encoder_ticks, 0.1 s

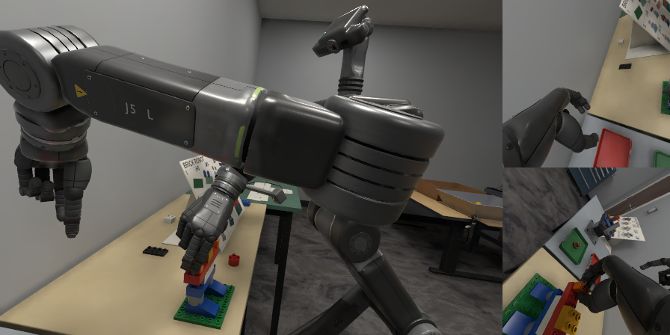R joints 77 -10 -93 89 41 -65 28, 384 239 126, 34 -11 -93, 30 96 -1, 10, tips 15 32 124, 23 57 125, 6 58 125, -10 42 56, -22 41 51. L joints 81 53 -68 73 104 -74 -44, 560 311 232, 0 0 -100, -51 86 0, 49, tips 15 -15 124, 23 -79 125, 6 -78 125, -10 -40 66, -21 -39 60. Torso joints 306. Base. Camera 362 688 390, -15 -98 -16, -99 13 10
2929,1934,987,3056,2513,1308,2361,10,15,32,124,23,57,125,6,58,125,-10,42,56,-22,41,51,2970,2653,1280,2873,3237,1211,1551,49,15,-15,124,23,-79,125,6,-78,125,-10,-40,66,-21,-39,60,306,0,0,2048

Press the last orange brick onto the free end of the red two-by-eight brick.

2924,1935,983,3053,2508,1313,2361,0,17,54,116,21,47,120,5,48,120,-10,43,56,-22,42,51,2970,2653,1280,2873,3237,1211,1551,49,15,-15,124,23,-79,125,6,-78,125,-10,-40,65,-21,-39,59,306,0,0,2048
